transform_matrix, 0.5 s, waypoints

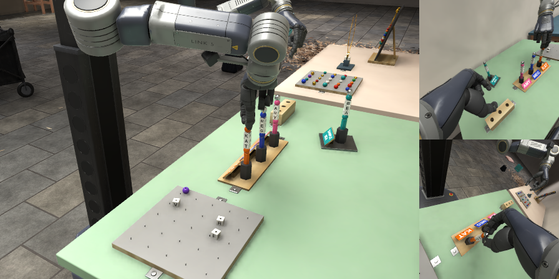R 523 -116 147, 0 0 -100, -49 87 0, 12, tips 15 34 125, 24 61 125, 6 61 125, -10 40 66, -21 39 60. L 451 302 205, 1 -41 -91, -93 33 -15, 18, tips 15 -23 124, 15 -71 126, 6 -43 74, -10 -40 66, -21 -39 59. Base. Camera 824 -792 487, -45 76 -47, 86 51 0
right matrix: -0.870 -0.492 0.002 0.523 -0.492 0.870 -0.002 -0.116 -0.001 -0.003 -1.000 0.147; gripper: 0.012; thumb: 0.015 0.034 0.125; index: 0.024 0.061 0.125; middle: 0.006 0.061 0.125; ring: -0.010 0.040 0.066; little: -0.021 0.039 0.060
left matrix: -0.359 -0.933 0.006 0.451 -0.851 0.325 -0.412 0.302 0.383 -0.153 -0.911 0.205; gripper: 0.018; thumb: 0.015 -0.023 0.124; index: 0.015 -0.071 0.126; middle: 0.006 -0.043 0.074; ring: -0.010 -0.040 0.066; little: -0.021 -0.039 0.059
base: 0.000 0.000 0.000

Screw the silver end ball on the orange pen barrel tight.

right matrix: -0.994 0.105 -0.004 0.522 0.105 0.994 -0.006 -0.116 0.003 -0.006 -1.000 0.147; gripper: 0.000; thumb: 0.015 0.043 0.123; index: 0.023 0.055 0.125; middle: 0.006 0.058 0.125; ring: -0.010 0.040 0.065; little: -0.021 0.039 0.059
left matrix: -0.359 -0.933 0.006 0.451 -0.851 0.325 -0.412 0.302 0.382 -0.153 -0.911 0.205; index: 0.015 -0.070 0.125; little: -0.021 -0.039 0.060
